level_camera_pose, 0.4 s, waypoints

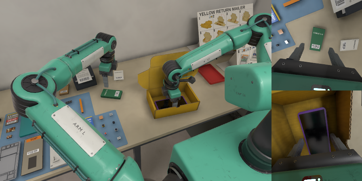R 157 667 584, 8 100 2, 22 1 -98, 82. L -157 569 662, -9 100 2, 16 0 99, 75. Base. Camera 687, -2 70 71, 100 3 0
R539667396508600502522501402082 L461642416491600502516500599075 B500500500

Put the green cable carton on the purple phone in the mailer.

R541648395508600503527500404082 L462659416492600502517500599075
